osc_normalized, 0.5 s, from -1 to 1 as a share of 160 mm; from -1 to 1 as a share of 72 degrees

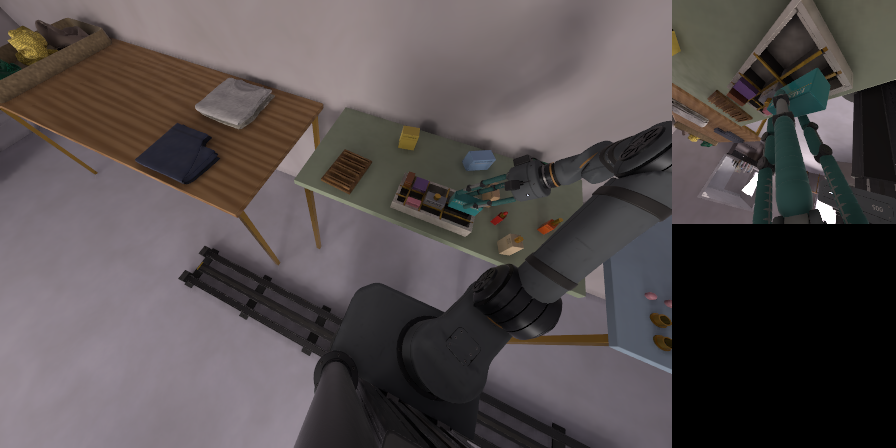R 569 -19 129, 1 57 -82, -1 -82 -57, 44. Base. Camera -3 196 753, 42 20 -89, 43 -90 0

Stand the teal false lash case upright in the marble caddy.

[0.001, 0.003, -0.201, 0.000, 0.000, 0.000, 0.41, 0.000, 0.000, 0.000]
